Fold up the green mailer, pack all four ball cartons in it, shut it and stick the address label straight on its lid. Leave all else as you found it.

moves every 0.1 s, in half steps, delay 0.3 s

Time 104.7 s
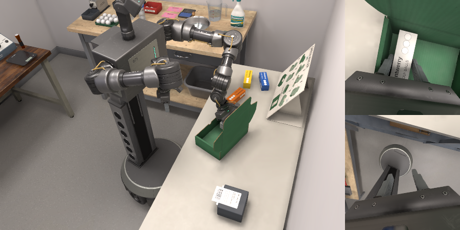C546 R457791544500600500500500400050e471693492 L543814520530591470429500430049e551722587

L513480547500534500500
L517496551501538502500
L517498551500540500500
L513498553500540500500
L511498554500540500500
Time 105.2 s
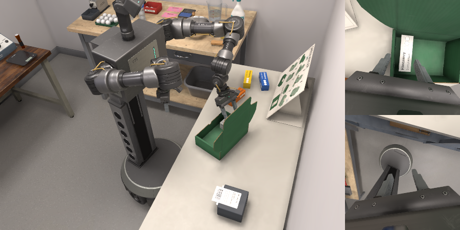C546 R457791543500600500500500400050e471693492 L544798527525591466418500442064e555710599

L513498553501540502500
L513498553501540502500
L516498554500540500500
L514498555500540500500
L514498555500540500500
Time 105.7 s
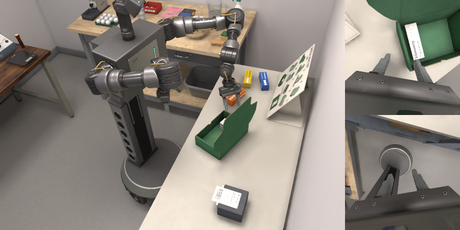C546 R457791544500600500500500400050e471693492 L548797540511591459404500474064e558712623

L514498555500540500500e490494560
L514498555500540500500e490490554
L513498553500540500500
L514500555500540500500
L515498557500540500500
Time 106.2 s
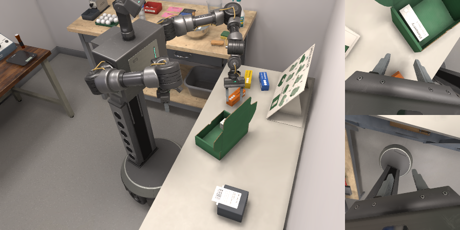C546 R457791544500600500500500400050e471693492 L551797554496591458400500509064e556712641

L515498557501540502500
L514498555501540502500
L515498557500540500500
L514498555500538500500
L511500547500532500500
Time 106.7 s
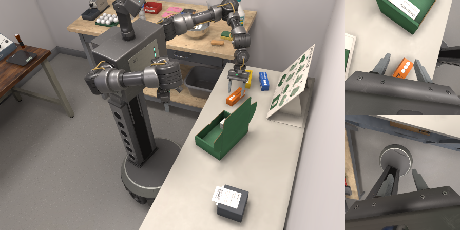C546 R457791544500600500500500400050e471693492 L555797568482591462410500543064e554710651

L509500537502526499500
L507500527502520499500
L505498517502514499500
L501500508
L500500504500502500500
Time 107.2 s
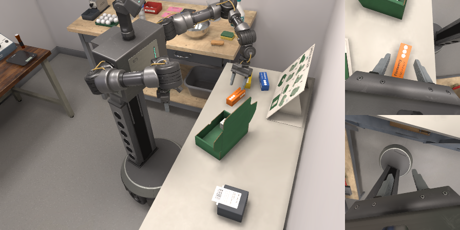C546 R457791544500600500500500400050e471693492 L558796581471590469427500568064e552709655

hold
hold
hold
L498530496
L496558495500498500500
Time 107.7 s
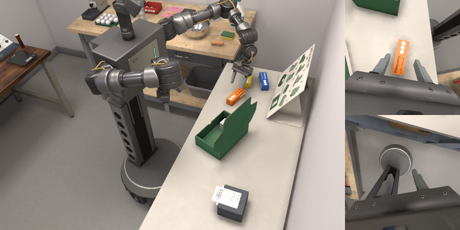C546 R457791544500600500500500400050e471693492 L559796584469591471431500572064e552708655

L497572497e508528484
L500566500
L500554500
L498542501
L500532500
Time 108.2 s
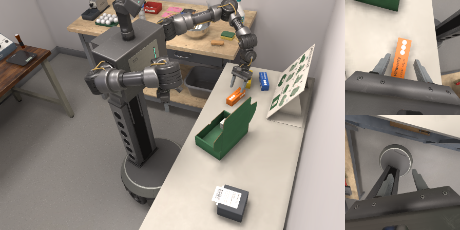C546 R457791544500600500500500400050e471693492 L558806583469591471430500572064e553713653

L500526500
L500516500
L499508498
hold
hold
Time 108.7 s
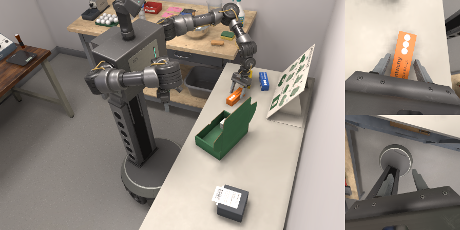C546 R457791544500600500500500400050e471693492 L558817583469591471430500572064e554718650

hold
L500500500500500500472
hold
hold
hold
hold
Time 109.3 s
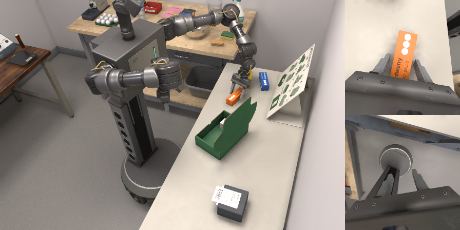C546 R457791544500600500500500400050e471693492 L558818583470591470430500572064e555718649

hold
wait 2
L500454500500500500490
L500408500
L496386491500496500500
L489400483500490500500
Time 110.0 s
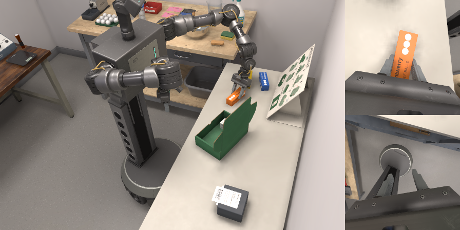C546 R457791544500600500500500400050e471693492 L559818583470591470430500572043e555718649

L485432463500480500500
L481466447501468502500
L476484436501462502500e505498481
L473490433500460500500e508496482
L473490433497460499500e507498475
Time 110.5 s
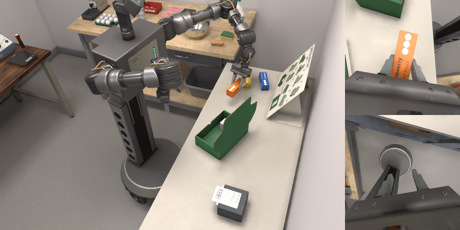C546 R457791544500600500500500400050e471693492 L557796580472591468425501566043e553709655

L473490433498460501500
L475492434498458501500
L475496434500458500500
L475498434500460500500
L475498434500460500500
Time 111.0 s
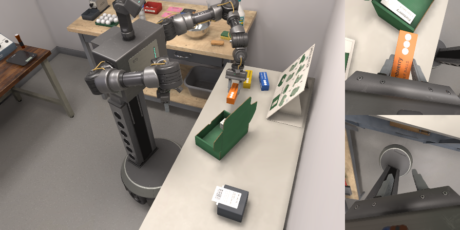C546 R457791544500600500500500400050e471693492 L551793563484591461407500537042e554709648

L473498435500460500500
L473498435500460500500
L476500436500460500500e503492408
L476500436500458500500e498488399
L476500436499460498500e492488397
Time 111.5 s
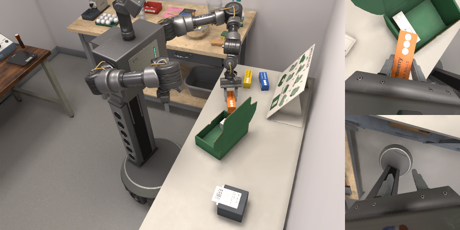C546 R457791544500600500500500400050e471693492 L544793547499591458400500502042e557709633

L474500437499460498500e486492391
L474498437500460500500e479490392
L474500437500458500500e471490388
L474500437500458500500e463488390
L475500439500460500500
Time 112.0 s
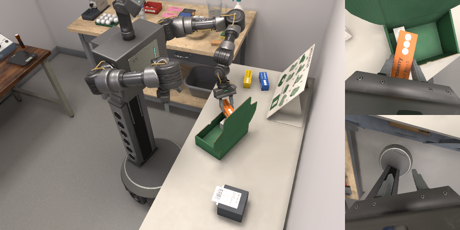C546 R457791544500600500500500400050e471693492 L538793531514591460406500467042e556707608

L477500449500466500500
L481498460499474498500
L488500475499482498500
L493500483500486500500
L496500491
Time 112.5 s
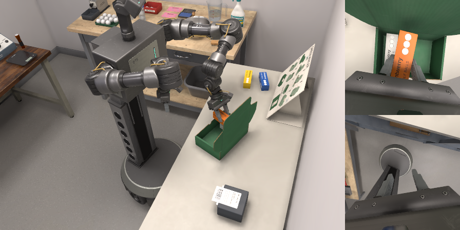C546 R457791543500600500500500400050e470693492 L532794515526591468423500436042e547705581

hold
hold
hold
L505528496
L507556491500498500500
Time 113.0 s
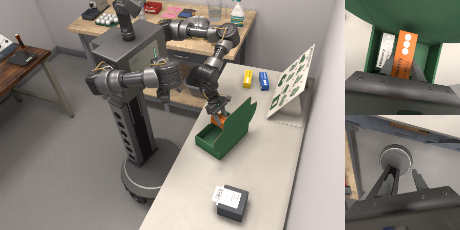C546 R457791544500600500500500400050e470693492 L530794511530591471430500429042e543705574

L509570490
L509562490
L505552496
L500540500
L498532501
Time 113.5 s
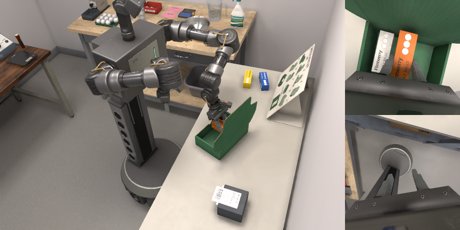C546 R457791543500600500500500400050e470693492 L532805509530591471430500428042e543712573

L501526502
L502520506
L508514508e505502507
L509508511
L508502510
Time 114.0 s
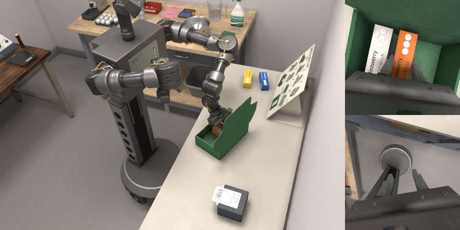C546 R457791544500600500500500400050e470693492 L532814509530591471430500428042e543721572

L506506508
L503508503500500500510
L501508502500500500506
hold
hold
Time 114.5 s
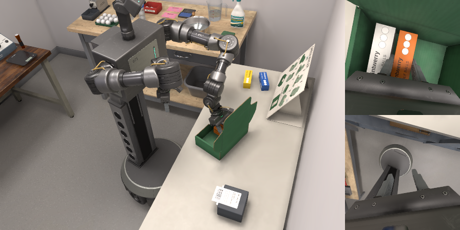C546 R457791544500600500500500400050e471693492 L534816511530591471430500428042e544721574

hold
hold
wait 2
L496454502
L495410509
L505398528500506500500
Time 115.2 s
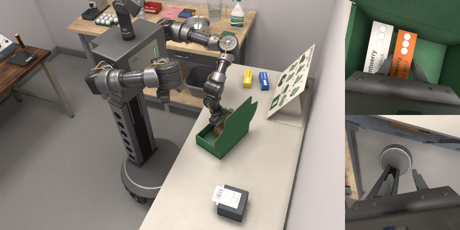C546 R457791544500600500500500400050e471693492 L534817511530591471430500428049e544722574

L517420551500514500515
L534454577500520500500
L546482596500526500500e546484624
L552496604500528500500e543498642
L549498603500530500500e533502655
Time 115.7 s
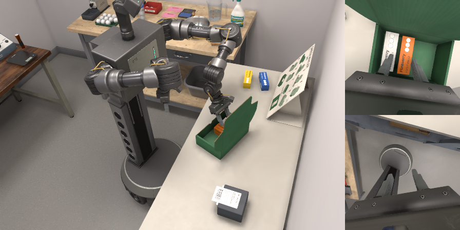C546 R457791543500600500500500400050e471693492 L536799518528591468426500433050e548710582

L545498605500530500500e522510658
L545498605500530500500e508510657
L547498604500528500500e495510651
L549498603501528502500e483510648
L547498604501530502500e473508639
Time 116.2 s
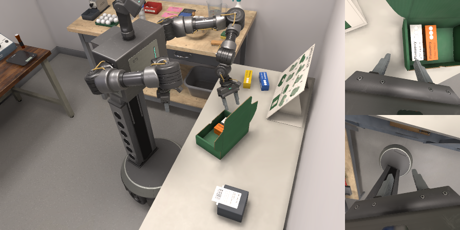C546 R457791544500600500500500400050e471693492 L548798544520590462411500454063e558709617

L547498604500530500500e466508627
L547498604500530500500e460508618
L548498606500530500500e458508602
L548500606500530500500e458506587
L547498604500530500500
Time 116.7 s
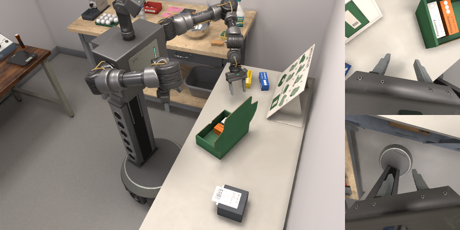C546 R457791544500600500500500400050e471693492 L560797570509591459403500478063e553711654

L547498604502530499500
L547498604502528499500
L547498604500528500500
L546498602500528500500
L539500590500526500500
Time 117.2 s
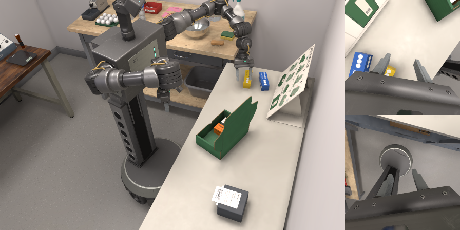C546 R457791544500600500500500400050e471693492 L573797597498591458400500504063e543713675

L531500570502520499500
L522500549502514499500
L515498531502510499500
L508498514
hold
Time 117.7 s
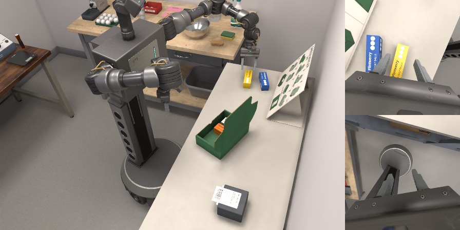C546 R457791544500600500500500400050e471693492 L583797620489590458403500524063e539714680

L500500500
hold
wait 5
L498530496
L497558493
L498572494e513514484
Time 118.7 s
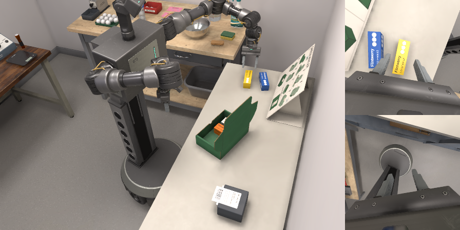C546 R457791544500600500500500400050e471693492 L584796623488591459404500528063e540713680

L499566498
L500554500
L497542499
L500532500
L500526500
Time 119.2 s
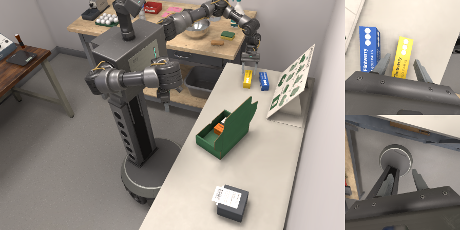C546 R457791544500600500500500400050e471693492 L584809622488591460404500528063e542716676

L500516500
L500508500
L500502500
hold
hold
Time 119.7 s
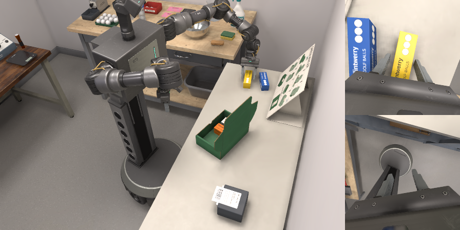C546 R457791544500600500500500400050e471693492 L584817622488591459404500528063e544719674

L499500498500498500472
hold
L500500500500500500500
hold
hold
hold
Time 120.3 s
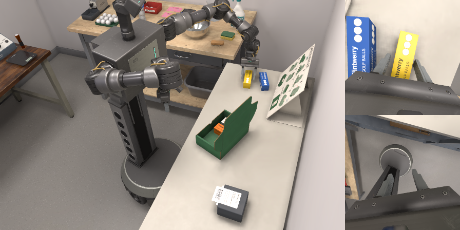C546 R457791544500600500500500400050e471693492 L584818622489591459404500527055e544720674

hold
L500498500500500500490
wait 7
L497498499
hold
hold
hold
L500454500
L499412498
L494390492
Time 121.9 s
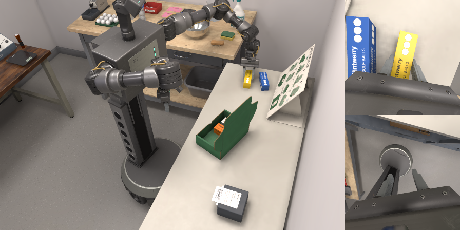C546 R457791544500600500500500400050e471693492 L584818622488591459404500527042e544719674

L485398480
L473430450500494500500
L460466419500486500500
L452488403501480502500e507492486
L451492401500476500500e513490484
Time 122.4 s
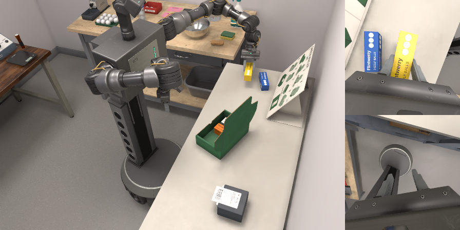C546 R457791544500600500500500400050e471693492 L583799620489591459404500527042e540714679

L449492402498474501500e516490472
L449494402498474501500e523492467
L448494400498474501500
L451494401500474500500
L452496403500474500500
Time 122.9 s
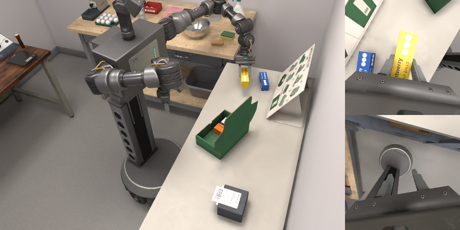C546 R457791544500600500500500400050e471693492 L572795598496591459400500510042e542712676

L451494401498474501500
L449496402498474501500
L447496403500474500500e535482390
L450496404500476500500
L452496403499474498500
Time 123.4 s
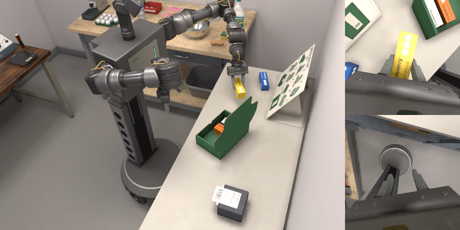C546 R457791544500600500500500400050e471693492 L559794573506591458401500487042e551710660

L450498404500474500500
L448498405500474500500
L450498404500474500500e491480352
L450500404500474500500e479482349
L450498404500474500500e468486353
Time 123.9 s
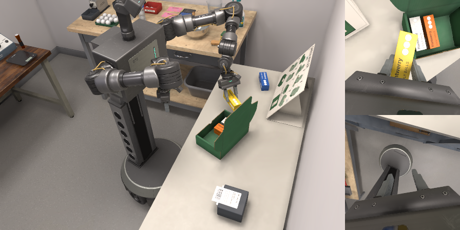C546 R457791544500600500500500400050e471693492 L546793548515591461407500465042e557707628

L448500405500474500500e457490360
L450500404499474498500
L451500408499474498500
L457498421500478500500
L465500436500482500500
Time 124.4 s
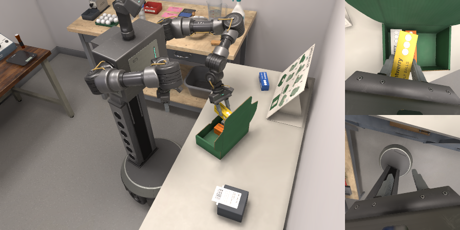C546 R457791544500600500500500400050e471693492 L533794524523591465417500444042e551703591

L475500456498488501500
L484500472497492499500
L493498488
L498498496
L500498500500500500500
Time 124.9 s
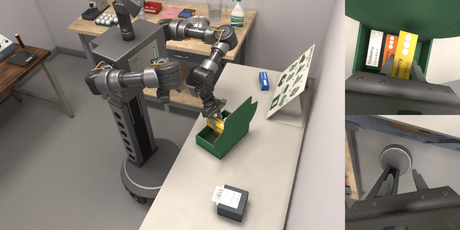C546 R457791543500600500500500400050e471693492 L523794505529591470428500430042e539704567

hold
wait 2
L505528496
L508556494
L510570494
L508564492e495540489
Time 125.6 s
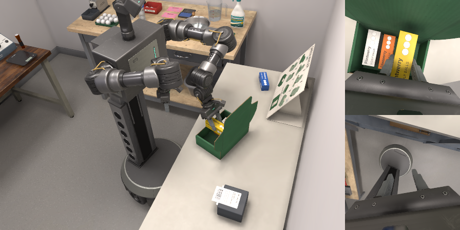C546 R457791544500600500500500400050e471693492 L523794503530591470429500429042e537704565

L505552496e497532493
L500540500
L500530500
L501528502
L505520507
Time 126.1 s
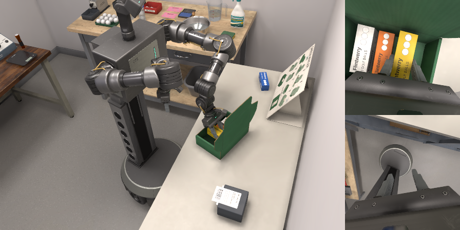C546 R457791544500600500500500400050e471693492 L525809502530591470429500429043e537715564

L511512511
L513508516
L513506516
L509506511
L504508505500498500510
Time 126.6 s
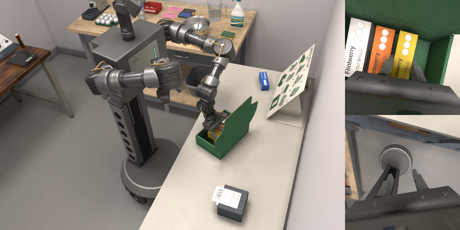C546 R457791543500600500500500400050e471693492 L526815503530591470429500429042e537720564

L501508502500498500506
L500504500
hold
hold
hold
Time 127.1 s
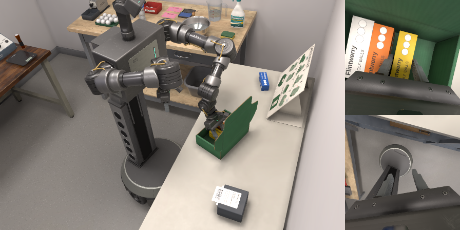C546 R457791544500600500500500400050e471693492 L527817505530590470430500429048e539721566

hold
L496456502
L496414506
L507400521500504500500
L519418540502508499515
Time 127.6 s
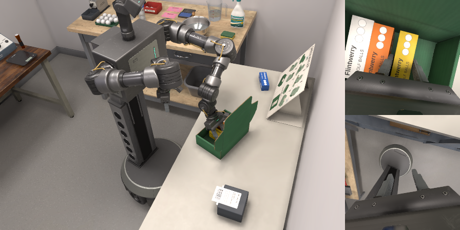C546 R457791544500600500500500400050e471693492 L528817505530591470430500429048e539721566

L540450561503514501500e543452578
L557480576501518502500
L566498587501520502500
L566500587500520500500
L564498586500520500500
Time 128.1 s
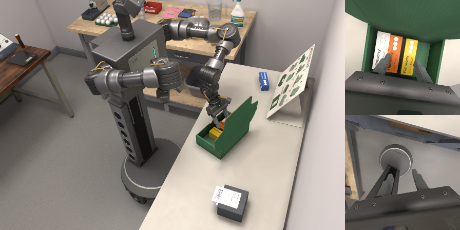C546 R457791543500600500500500400050e471693492 L533798514528591468425500434063e544706576

L564498586500520500500e530500630
L564498586500520500500
L564498588500520500500
L564500588500520500500
L565500586500518500500
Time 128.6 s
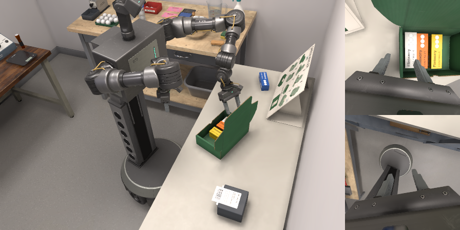C546 R457791544500600500500500400050e471693492 L549797536522591464415500448063e556706608

L565498586500518500500
L564498586500520500500e483504600
L564498586500520500500e479500591
L565498586500520500500e478502578
L564498586500520500500e478504567
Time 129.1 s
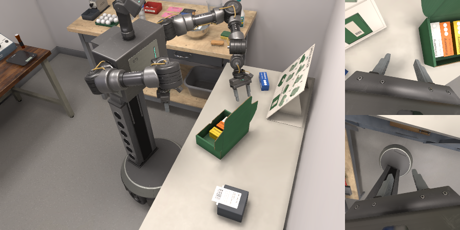C546 R457791544500600500500500400050e471693492 L566797558516591461407500463063e557709639

L565498586500520500500
L564498586500520500500
L564498586500520500500
L564498588500520500500
L564500586502518499500
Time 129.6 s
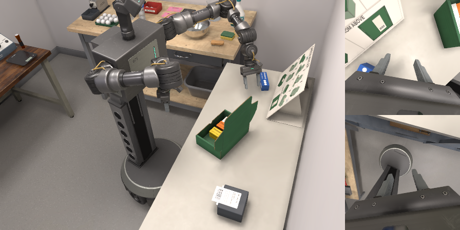C546 R457791544500600500500500400050e471693492 L583797580508591458402500480063e551709658

L564500588502518499500
L565498584500520500500
L554498573500518500500e509510485
L543498556501512497500e508512484
L529500540502508499500
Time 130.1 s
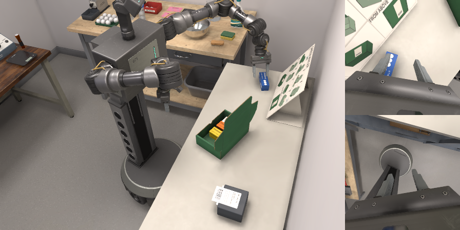C546 R457791544500600500500500400050e471693492 L599797602501591458400500497063e549710664

L521498526502506499500
hold
L503500503
L500500500500500500500
hold
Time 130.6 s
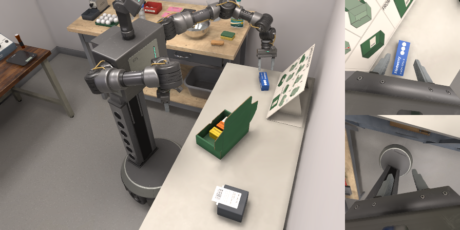C546 R457791544500600500500500400050e471693492 L608796614497591458400500507063e551712659

hold
L497528497
L494556496500502500500
L495572498
L499566498
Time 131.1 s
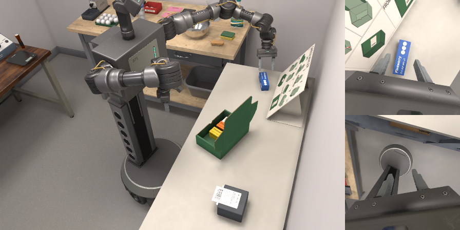C546 R457791544500600500500500400050e471693492 L608797614497591458400500507063e551712659

L500556500
L500542500
L498532501
L497526499
L500516500
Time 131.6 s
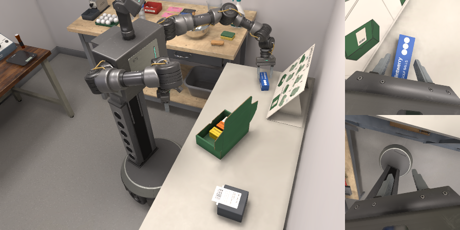C546 R457791544500600500500500400050e471693492 L608813614496591458400499508063e552720656

L500508500
L500502500
hold
hold
L500500500500500500472
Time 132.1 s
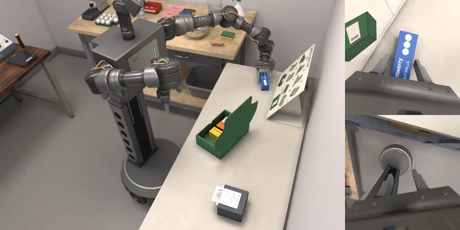C546 R457791544500600500500500400050e471693492 L607818613496591458400500508063e553723654

hold
hold
hold
hold
hold
hold
